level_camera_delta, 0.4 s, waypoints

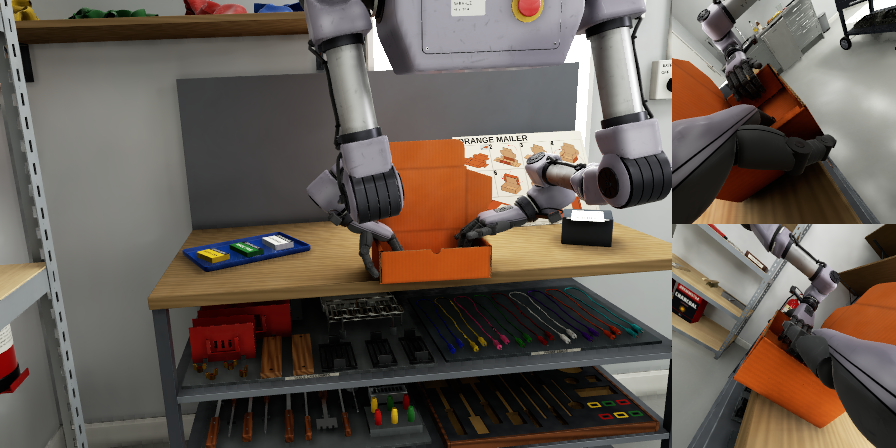R 320 383 1208, -36 93 0, -93 -36 1, 0, tips 56 104 74, 24 85 125, 5 86 128, -14 85 122, -40 102 103. L 86 401 1201, 6 100 0, -100 6 -4, 29, tips 77 -29 107, 23 -74 123, 5 -72 123, -14 -85 122, -39 -101 104. Base. Camera 1214, -1 23 97, 100 4 0

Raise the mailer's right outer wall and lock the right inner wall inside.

R512505499499500467500t499501500i500498501m500499497r500498499l500500500 L499513497500500504503t500500500i501497502m500497501r500500500l500499499 B500500500
